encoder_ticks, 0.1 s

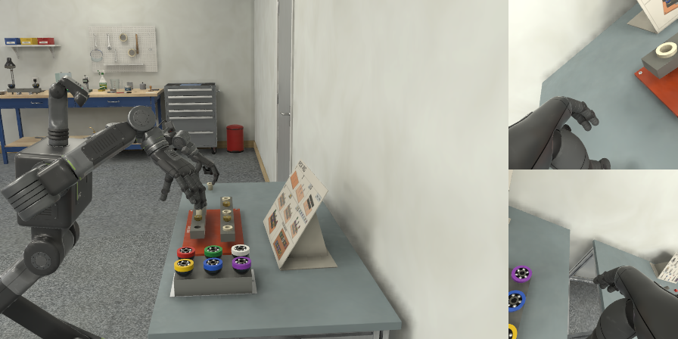R joints 135 71 -97 101 -103 95 -128, 473 -430 321, 0 0 -100, 88 -47 0, 96, tips 15 -12 123, 21 106 124, 4 106 125, -13 107 122, -28 104 102. L joints 115 83 -112 99 79 -52 23, 499 473 99, 0 0 -100, -100 -4 1, 50, tips 15 -14 125, 24 -79 125, 6 -79 126, -10 -41 66, -22 -39 60. Torso joints 226. Base. Camera 579 -1568 706, 7 96 -26, 100 -7 -1
3580,2857,941,3194,876,3134,596,96,15,-12,123,21,106,124,4,106,125,-13,107,122,-28,104,102,3355,2990,772,3171,2943,1462,2306,50,15,-14,125,24,-79,125,6,-79,126,-10,-41,66,-22,-39,60,226,0,0,2048

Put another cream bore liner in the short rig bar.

3580,2857,941,3194,876,3134,596,96,15,-12,123,21,106,124,4,106,125,-13,107,122,-28,104,102,3329,2996,788,3056,3021,1484,2176,50,15,-14,125,23,-80,125,6,-80,126,-10,-41,66,-21,-39,60,226,0,0,2048
